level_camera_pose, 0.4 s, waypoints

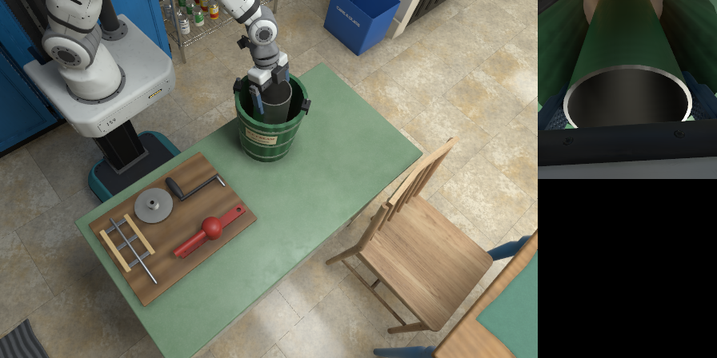R 72 819 634, 20 96 -17, 65 -1 76, 103. Base. Camera 1054, 7 91 42, 100 -7 0
R518705408520596483565499576103 B500500500

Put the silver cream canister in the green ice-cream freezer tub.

R518714409520597483565500576090
